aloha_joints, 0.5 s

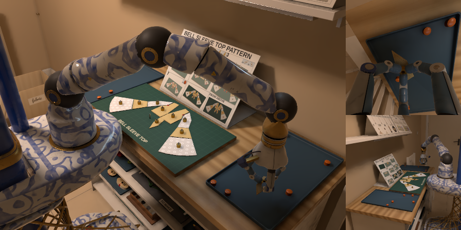R joints 61 54 6 64 -6 62 -99, 378 -509 66, 0 -1 -100, 71 71 -1, 10, tips 0 -13 132, 11 6 132, -11 6 131. Torso joints 508. Base. Camera -207 -798 693, 54 63 -55, 76 -65 0
[1.065, 0.946, 0.108, 1.114, -0.107, 1.075, -1.736, 0.07, 0.000, -0.013, 0.132, 0.011, 0.006, 0.132, -0.011, 0.006, 0.131, 0.508, 0.000, 0.000, 0.000]

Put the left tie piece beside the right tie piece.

[0.904, 0.609, 0.087, 1.763, -0.078, 0.769, -1.424, 0.00, 0.000, -0.008, 0.128, 0.003, 0.002, 0.127, -0.004, 0.002, 0.126, 0.508, 0.000, 0.000, 0.000]
